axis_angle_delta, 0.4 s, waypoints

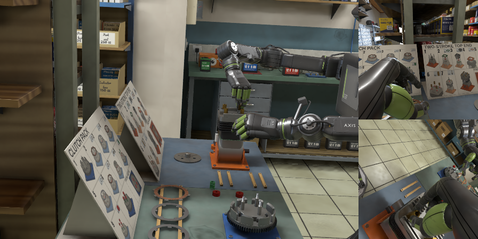R 499 -34 221, 1 0 -100, -45 90 -1, 0, tips 15 37 124, 16 55 124, 6 44 72, -10 41 63, -21 39 57. L 540 305 216, 46 -63 -63, -86 -15 -48, 15, tips 15 -26 124, 15 -68 125, 6 -43 74, -10 -40 66, -21 -39 60. Base. Camera 733 1591 611, 0 -96 -27, -100 -1 5

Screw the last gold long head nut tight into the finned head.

right position: 0.0 -0.1 0.1; rotation: 0.01 -0.01 -1.00 42.1; thumb: 0.2 1.4 -0.5; index: 0.2 -1.2 -0.4; middle: 0.1 0.0 -0.5; ring: 0.0 0.0 -0.5; little: 0.1 0.1 -0.3
left position: -0.1 0.0 0.0; gripper: 1.5; thumb: 0.0 0.0 0.0; index: 0.0 -0.1 0.0; middle: 0.0 0.0 0.0; ring: 0.0 0.0 0.0; little: 0.0 0.0 -0.1
base: 0.0 0.0 0.0
